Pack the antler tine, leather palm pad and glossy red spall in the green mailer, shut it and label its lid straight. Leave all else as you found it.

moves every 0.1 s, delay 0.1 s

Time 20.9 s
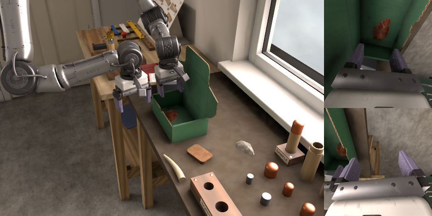C535 R478652471500600500417500444094e398618456 L510660504508600499407507463065e492621584

Re504515497 Le504515499
Re505517496 Le504517498
Re505517496 Le504517497
Re506517497 Le504516497
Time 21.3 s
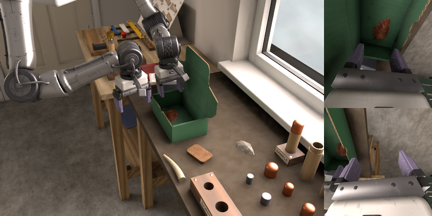C535 R478652471500600500417500444094e400625454 L510660504508600499407507463065e494627584

Re506515497 Le504515497
Re505514497 Le503514497
R500501500e504511498 Le502511497
Re503509499 L500501500e502508498
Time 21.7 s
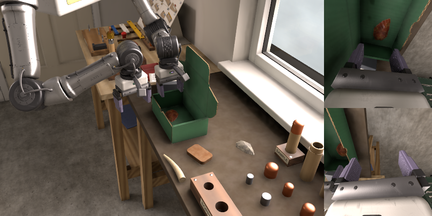C535 R478652471500600500417500444094e402631453 L510660504508600499407507463065e495634583

Le501505499
hold
hold
R507501497500500500482e505494493 L497496506498500499500
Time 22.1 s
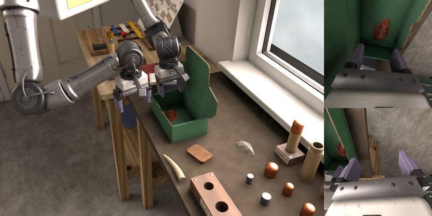C535 R478652471500600500417500444094e403634452 L510660504508600499407507463065e496636582

R516501493500499500500e513487485 L494491513496500498500
R528500487500498500500e523478478 L491484524493500497500
R538500482500497500500e531471475 L488479531490500496500
R545501478500497500500e536467478 L486476536488500496500
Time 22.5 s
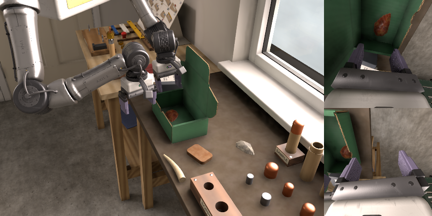C535 R484652468500600500418500443088e409629447 L507656509510599493407507463065e495638589

R548503477500497500500e538475490 L486477535489500496500
R549507477500497499500e538484502 L489482527492500496500
R548513478501497499500 L492488518495500498500
R547519478500496499500 L496494508497500499500
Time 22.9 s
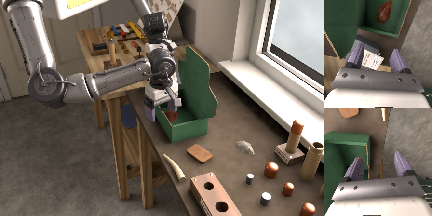C535 R504654458499600500420499440076e425618442 L502647523517596477408507462065e493642605

R545524479500496500500
R542526480500497500500
R539528482500497499500
R530528487
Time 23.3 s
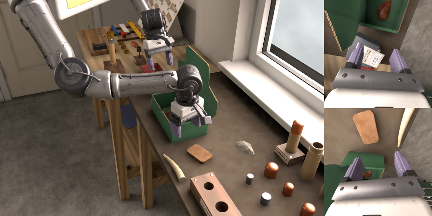C535 R524663449499600501423500436076e443613450 L501645525518595475408507462065e492642608

R519526492499498499500
R509521497
R503514500
R500508500
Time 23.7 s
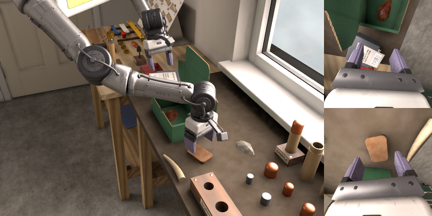C535 R533674444500600500425500434076e455608459 L501645525518595475408507462065e492642608

R500503500500500500500
hold
R500500501
hold
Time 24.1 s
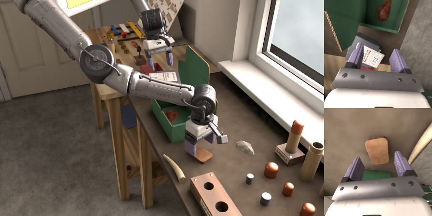C535 R533675444500600500425500434076e456608460 L501645525518595475408507462065e492642608

R500505499
R500510499
R501514500
R501517500
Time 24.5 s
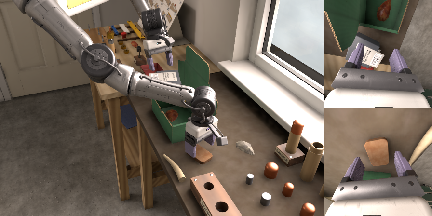C535 R533678444500600500425500434076e457608461 L501645525518595475408507462065e492642608

R500515500
R500511500
hold
hold
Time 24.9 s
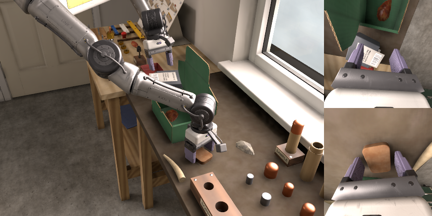C535 R533684444500600500425500434076e461607466 L501645525518595475408507462065e492642608

hold
R500501500500500500471
R500501500
hold
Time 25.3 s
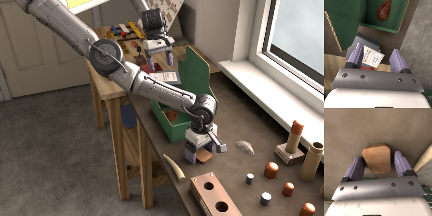C535 R533684444500600500425500434076e461607467 L501645525518595475408507462065e492642608

hold
hold
hold
hold
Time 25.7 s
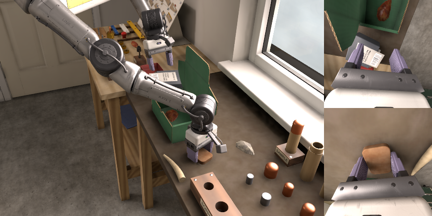C535 R534684444500600500425500434054e462607467 L501645525518595475408507462065e492642608

hold
R500500500500500500492
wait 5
R499494500
R500486500
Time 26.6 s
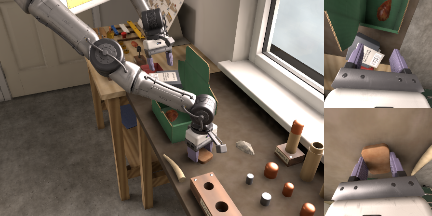C535 R534684444500600500425500434053e462607467 L501645525518595475408507462065e492642608

R500475499500501500500
R500464500500502500500
R499458503500504500500
R497459508500507500500
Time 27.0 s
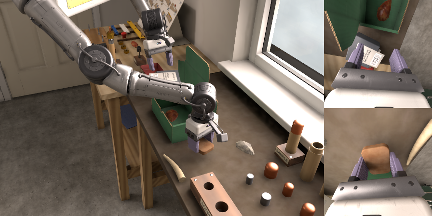C535 R533671444500600500424500436053e455609459 L501645525518595475408507462065e492642608

R493467520500509500500
R488477532501511501500
R484488544501511501500
R482497550500511500500
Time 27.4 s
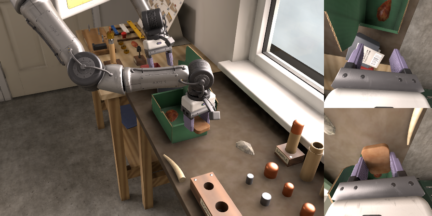C535 R530658454500600500415500447053e449612454 L501645525518595475408507462065e492642608

R481501552500511500500
R483501547501510501500e490518511
R487500535501507501500e494512509
R492500522500505500500e496508507
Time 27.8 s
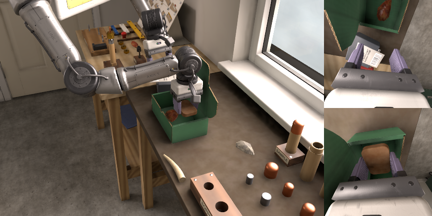C535 R522658475500600500408500461053e443621458 L501645525518595475408507462065e492642608

R497500511
hold
R500500501
R500500500
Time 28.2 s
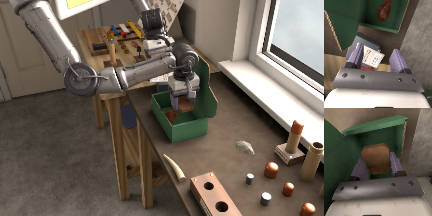C535 R520658479500600500407500464053e442623460 L501645525518595475408507462065e492642608

R500501500
R500507500
R501514500
R501524500
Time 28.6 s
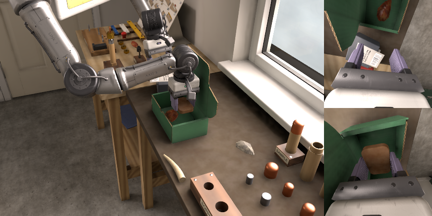C535 R520660479500600500407500464053e441623461 L501645525518595475408507462065e492642608

R500531500501500500500
R499536500
R500534500500500500500
R500529500
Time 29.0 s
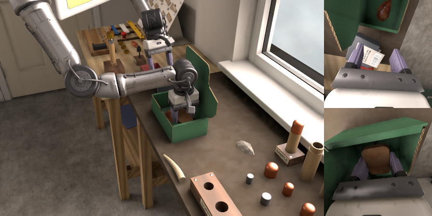C535 R520674479499600501407500464053e440626464 L501645525518595475408507462065e492642608

R500522500
R500514500
R500508500500500500514
R500504500
